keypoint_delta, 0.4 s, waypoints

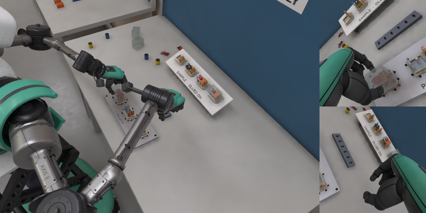R 34 664 515, 0 100 0, 43 0 90, 14, tips 15 26 124, 15 67 126, 7 44 74, -10 40 66, -21 39 59. L -161 772 723, 0 100 4, -86 2 -51, 20, tips 17 -23 124, 18 -71 125, 6 -45 63, -10 -43 56, -22 -42 51. Base. Camera 846, 2 77 63, 100 -2 0

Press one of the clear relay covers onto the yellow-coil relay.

R499500501499501495503501503t500500500i500500500m500499499r500501499l500500500 L500511500514499508488500492t502472491i502528491m500500501r500500500l500500501 B500500500
